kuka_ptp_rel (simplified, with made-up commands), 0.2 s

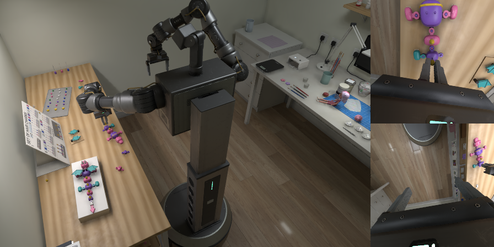R joints 141 -11 -129 98 -33 43 -156, 456 34 417, 0 0 -100, 0 100 0, 110. L joints 66 42 -82 64 -75 -13 110, 558 413 60, 0 0 -100, -1 100 0, 11. Torso joints 827. Base. Camera -896 548 1299, 65 -34 -68, -46 -89 0

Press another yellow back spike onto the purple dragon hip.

L: PTP_REL {A1 -0.70, A2 -0.60, A3 -0.22, A4 -1.48, A5 1.11, A6 0.04, A7 -1.01}
L: GRIP(0.5)
